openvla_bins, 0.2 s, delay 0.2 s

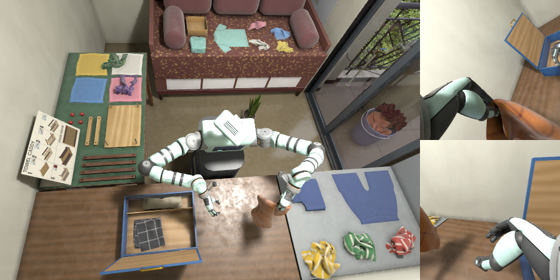R 47 385 1312, 64 40 66, -8 89 -46, 40, tips 12 13 104, 18 66 106, 3 66 105. L 338 330 1149, -17 61 77, 39 -68 62, 0, tips 11 -30 105, 14 -42 105, 2 -41 107. Base. Camera 1580, 9 -45 -89

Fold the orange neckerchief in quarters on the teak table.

129 128 128 128 128 128 129 128 128 128 128 128 128 128 128 128 129 128 128 128 128 128 0 128 128 128 128 128 128 128 128 128 128 128 128
